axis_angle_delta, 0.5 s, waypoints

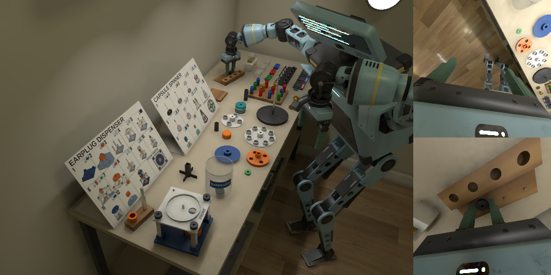R 335 -750 27, 0 0 -100, 95 31 0, 30. L 398 291 356, 0 -1 -100, 0 -100 1, 110. Base. Camera 933 1059 1048, -19 -75 -63, -97 24 1

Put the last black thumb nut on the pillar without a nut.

right position: 0.0 0.0 0.6; rotation: -0.28 -0.89 0.36 0.1; gripper: 1.4
left position: 0.0 0.0 0.0
base: 0.0 0.0 0.0
